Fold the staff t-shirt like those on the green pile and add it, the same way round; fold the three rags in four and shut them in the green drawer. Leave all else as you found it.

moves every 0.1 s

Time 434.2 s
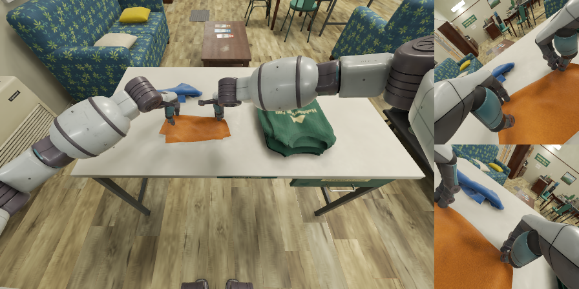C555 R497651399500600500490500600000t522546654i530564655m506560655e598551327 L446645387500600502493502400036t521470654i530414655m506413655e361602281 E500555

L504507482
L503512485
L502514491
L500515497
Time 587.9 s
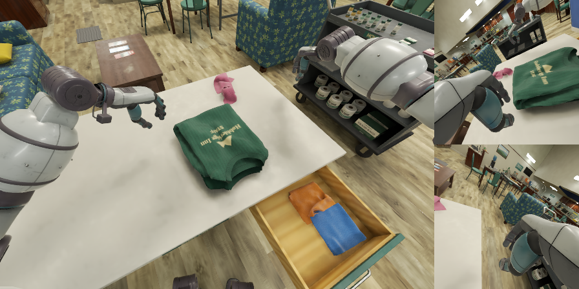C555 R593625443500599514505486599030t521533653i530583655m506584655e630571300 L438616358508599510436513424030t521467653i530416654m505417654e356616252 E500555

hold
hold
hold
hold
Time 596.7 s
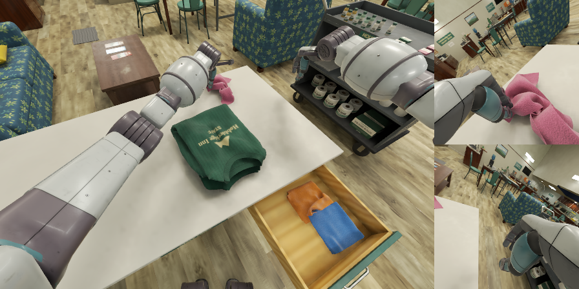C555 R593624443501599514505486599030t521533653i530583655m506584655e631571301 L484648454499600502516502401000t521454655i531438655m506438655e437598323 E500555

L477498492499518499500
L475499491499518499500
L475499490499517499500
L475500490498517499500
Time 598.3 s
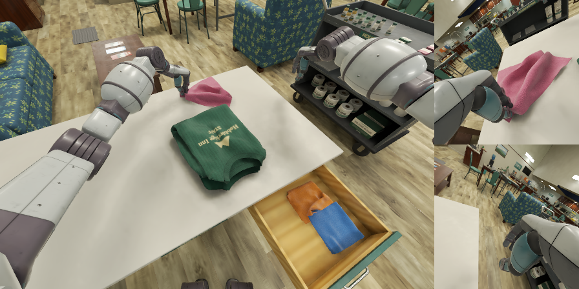C555 R593624443501599514505486599030t521533653i530583655m506584655e631571301 L451649440500600500440500420000t520454655i531438655m506438655e403603313 E500555

hold
hold
L494500497500502501500
L487500492500504501500
L479500488500505500500
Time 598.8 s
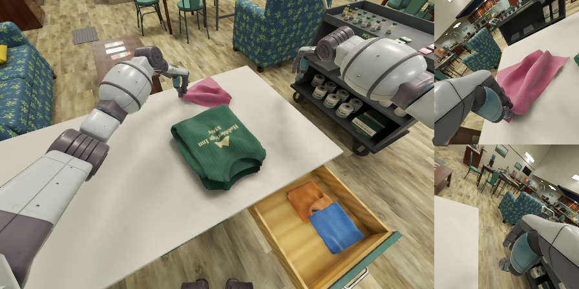C555 R592624443501599514505486599030t521533653i530583655m506584655e630571300 L448649438499600500438500422000t520454655i531438655m506438655e401603312 E500555

L474501485500506499500
L473500484500507500500
L473500484499507500500
L473499484499507500500
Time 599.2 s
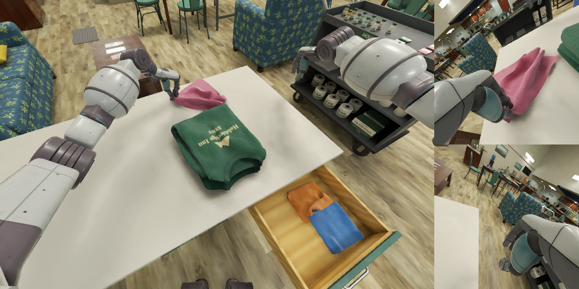C555 R593624443501599514505486599030t521533653i530583655m506584655e631571301 L438649432499600501430500428000t520454654i531438655m506438655e392604306 E500555

L473500484499507500500
L473501484499507500500
L473500484499507500500
L473500484499507500500
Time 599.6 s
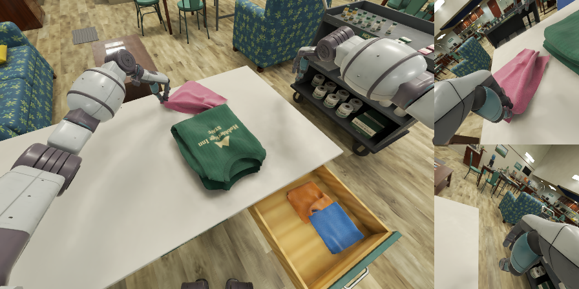C555 R593624443501599514505486599030t521533653i530583655m506584655e631571301 L426649425499600500423500436000t520454654i531438655m506438655e384604301 E500555

L474501484499507500500
L476501486500507500500
L479500488500506500500
L484499491499504500500
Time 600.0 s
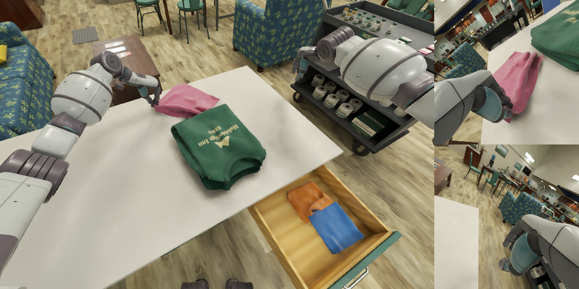C555 R593624443501599514505486599030t521533653i530583655m506584655e631571301 L415649418499600501417500444000t520454654i531438655m506438655e378604297 E500555

L490500494499503500500
L495500497
L498500499
hold
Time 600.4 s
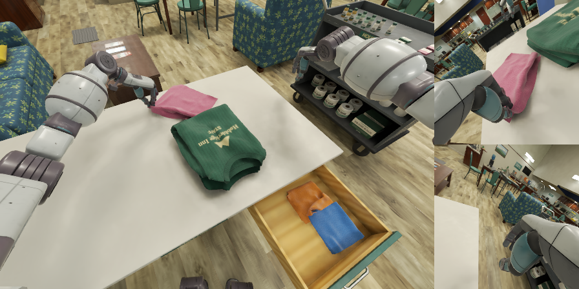C555 R593624443501599514505486599030t521533653i530583655m506584655e630571301 L413649417499600500416499446000t520454654i531438655m506438655e377603296 E500555

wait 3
B500500501
B497502508
B491506521
B484510537
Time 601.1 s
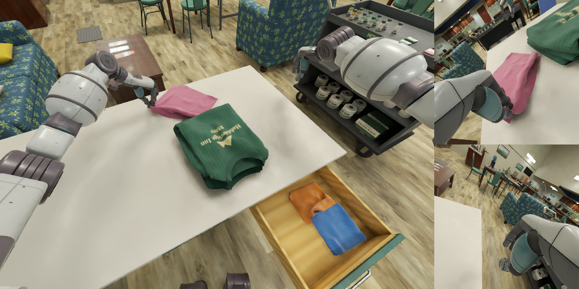C555 R592625443500599514505486599030t521533653i530583655m506584655e629571300 L412649416499600499416499446000t520454654i531438655m506438655e376603295 E500555

B477513551
B472515562
B470517568
B469517571
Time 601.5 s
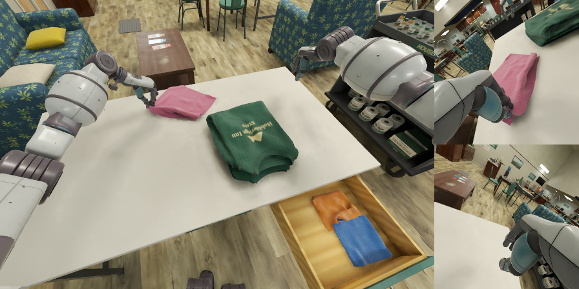C555 R593624443501599514505486599030t521533653i530583655m506584655e631571301 L413649417499600500416499446000t520454654i531438655m506438655e377603296 E500555

B468517571
B470516568
B474515560
B479512550
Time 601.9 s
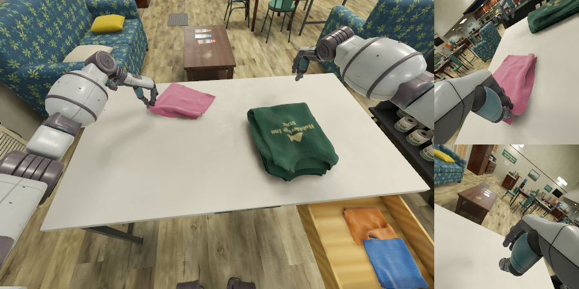C555 R593624443501599514505486599030t521533653i530583655m506584655e628571302 L413649417500600500416500446000t520454654i531438655m506438655e374603292 E500555

B484509537
B491505521
hold
hold
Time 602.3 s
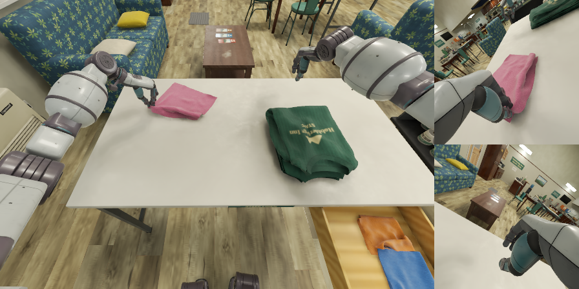C555 R593624444502599514505486599030t521533653i530583655m506584655e631571301 L413649417500600500416500446000t520454654i531438655m506438655e377604297 E500555

hold
hold
hold
hold
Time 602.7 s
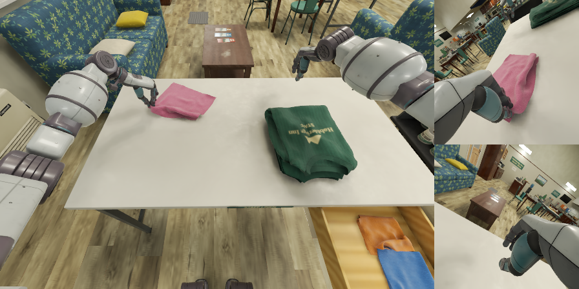C555 R593624443501599514505486599030t521533653i530583655m506584655e630571300 L413649417499600500416499446000t520454654i531438655m506438655e377603296 E500555

hold
hold
hold
hold
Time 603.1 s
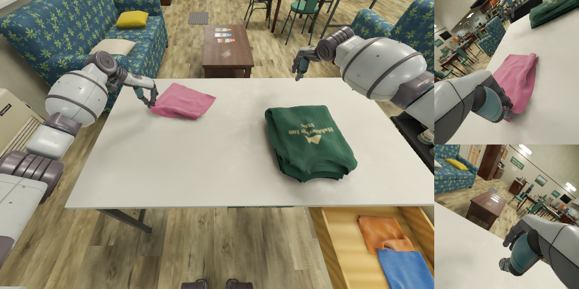C555 R593624443501599514505486599030t521533653i530583655m506584655e630571300 L413649417499600500416499446000t520454654i531438655m506438655e377603296 E500555

hold
hold
R494499498500498500500 L500500497500498500500
R487498496500496500500 L500500493500496500500
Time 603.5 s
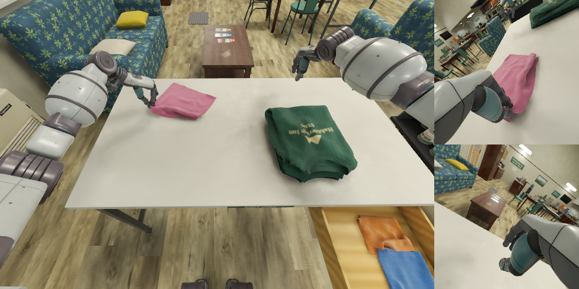C555 R592624443501599514504486599030t521533653i530583655m506584655e630571300 L413649416499600500416499445000t520454654i531438655m506438655e376604295 E500555

R479498493499494500500 L500501488500494500500
R475497491499492500500 L500501486500493500500
R472497490499491500500 L500501485500492499500
R473497490499491500500 L500501485500492499500
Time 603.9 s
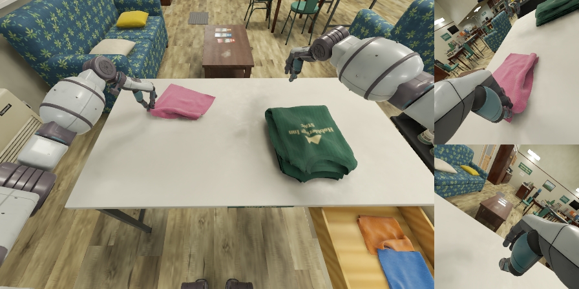C555 R582623440500599513493487599030t521533653i530583655m506584655e631571300 L413649411499600500422499437000t520454654i531438655m506438655e372607288 E500555

R473498489499491500500 L501502484500492500500
R473499489498491500500e499497502 L501501484500492500500
R473499489498491500500e499496502 L501500484500492499500
R473498489499491500500 L500501484500493499500
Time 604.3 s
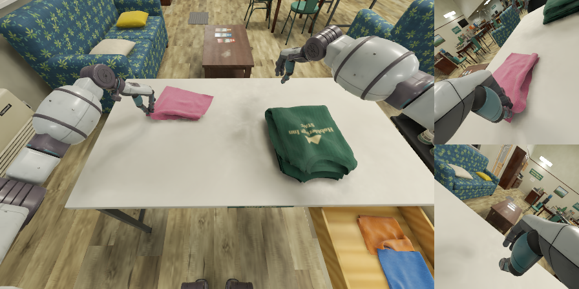C555 R570622435499599511480489597030t521533653i530583655m506584655e630570301 L413649404500600500431500428000t520454654i531438655m506438655e367610280 E500555

R473500488499491500500 L500501484500492500500
R473499488499491501500 L501501484500492500500
R474499488498491501500 L501501483500492500500
R474500487498491500500 L500501483500492500500
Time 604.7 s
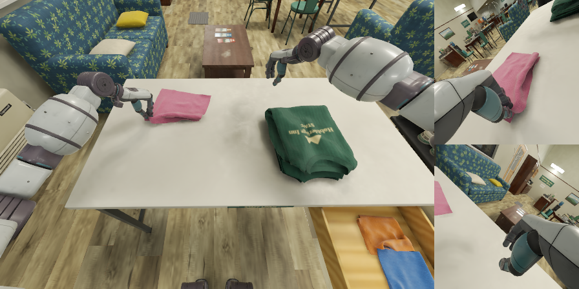C555 R558622429497599510467490594030t521533653i530583655m506584655e629571301 L413650397500600500440500420000t520454654i531438655m506438655e363611272 E500555

R473500487499491500500 L501500483500492500500
R474500487499491500500e498499503 L501500483499492499500
R475501486499492500500e498498503 L501501483499493499500
R475500486499492500500 L501501483500493500500
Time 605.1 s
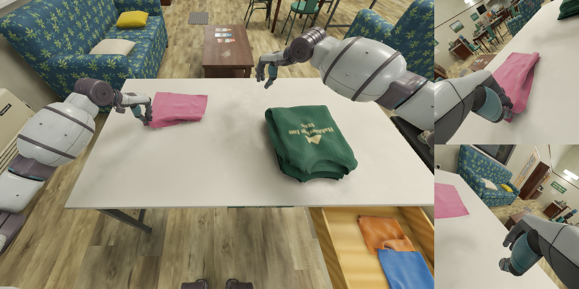C555 R547622423496600508455491589030t521533653i530583655m506584655e628571303 L414650389501600500449500414000t520454654i531438655m506438655e359613264 E500555

R475501486499492500500 L501500483500493500500
R475502485499492500500 L501501482500493500500
R475503484499491500500 L501501482500493500500
R475503484500491500500 L501501482500493500500
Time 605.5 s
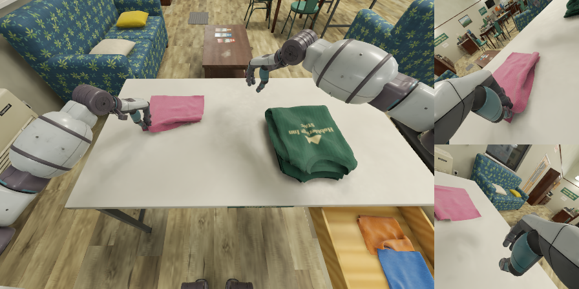C555 R536623417496600507444492583030t521533653i530583655m506584655e627572304 L414650382500600500459500409000t520454654i531438655m506438655e356614257 E500555

R476503484500492500500 L501500483499492500500
R476503484499492500500 L502500483499493500500
R477504484499492500500e496501503 L502500482500493500500
R477504483499492500500e496501503 L501501482500493501500
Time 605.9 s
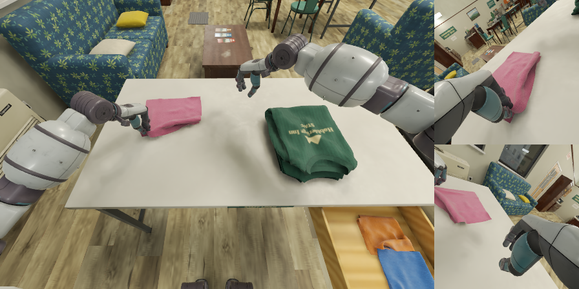C555 R526624410496600506435493575030t521533653i530583655m506584655e625574305 L415650374500600500469500405000t520454654i531438655m506438655e355615250 E500555

R476503483499492501500e496502503 L501500482500493500500
R477504483499492500500 L502500482500493500500
R479505484500493500500 L502501483499494500500
R482504486500494500500 L501500486499495500500
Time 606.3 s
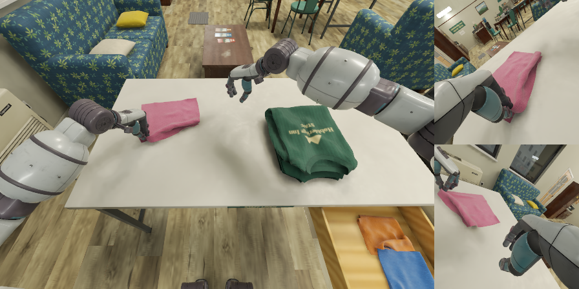C555 R516626403495600505426493567030t521533653i530583655m506584655e623575306 L416650367500600500479500402000t520454654i531438655m506438655e353616244 E500555

R487504489499495500500 L501500490500496500500
R491502493 L501500493500497500500
R496501497500498500500
L500500499
